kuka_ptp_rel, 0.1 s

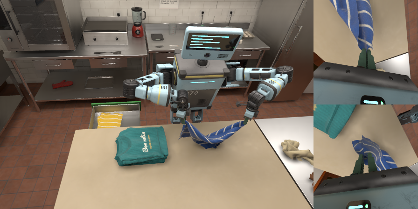R joints 126 51 -101 132 105 -76 24, 336 -159 1090, 2 17 -99, -82 56 8, 13. L joints 138 54 -117 123 -74 80 -66, 382 246 1090, 1 1 -100, -77 64 0, 2. Torso joints 489. Base. Camera 1169 -465 2004, -74 11 -67, 12 99 3

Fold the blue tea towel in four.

R: PTP_REL {A1 1.52, A2 0.13, A3 0.53, A4 -0.79, A5 2.18, A6 -1.41, A7 -2.33}
R: GRIP(6.3)
L: PTP_REL {A1 1.34, A2 0.81, A3 0.81, A4 -0.09, A5 1.49, A6 1.95, A7 -2.92}
L: GRIP(0.0)
